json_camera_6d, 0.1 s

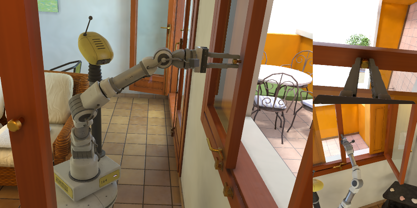R 265 -143 967, 100 4 4, -6 92 38, 20. Camera 1719, 5 -92 -38
{"arm": {"position": [0.265, -0.143, 0.967], "rotation": [0.018, 0.380, -0.925, -0.056, 0.924, 0.379], "gripper": 0.020}}

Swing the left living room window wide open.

{"arm": {"position": [0.222, -0.146, 0.971], "rotation": [0.087, 0.382, -0.920, -0.056, 0.924, 0.378], "gripper": 0.000}}
